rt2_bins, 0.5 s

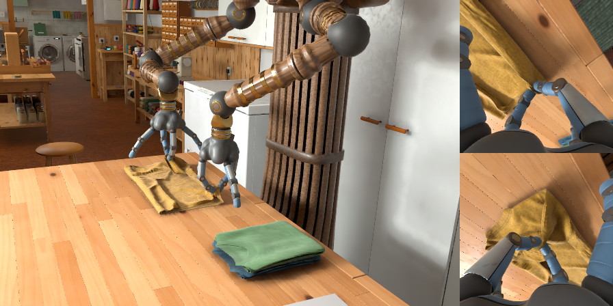R 517 -61 921, 0 0 -100, 10 99 0, 0, tips 0 1 171, 140 0 161, 0 20 177, -140 0 161. L 512 298 904, -1 -9 -100, -100 10 0, 0, tips 0 5 175, 140 0 160, 0 -14 174, -140 0 160. Base. Camera 1242 1494 1440, -52 -80 -28, -84 54 3

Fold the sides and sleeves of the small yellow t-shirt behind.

0 132 127 127 128 128 128 255 128 128 128 128 128 128 128 128 128 128 128 128 131 127 129 128 128 128 255 128 128 128 128 128 128 128 128 128 128 128 128 128 128 128
